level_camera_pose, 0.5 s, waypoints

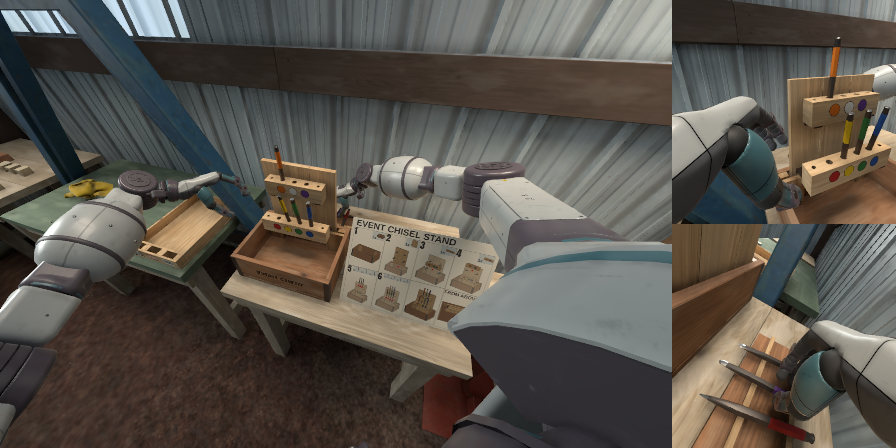R 0 688 791, -8 100 -2, -93 -7 37, 19, tips 21 38 153, 30 78 155, 6 78 155. L -337 476 601, 63 77 5, -37 36 -86, 69, tips 21 -13 153, 30 -102 154, 6 -103 154. Base. Head -32 44. Camera 735, 0 69 72, 100 0 0
R500672448492600498407493537019t500500500i500500500m500500500 L416619400563577505463536414069t500500500i500500500m500500500 B500500500 E500500

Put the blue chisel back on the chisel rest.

R497626446503596526405494531018t499500500i500499500 Lm500499500
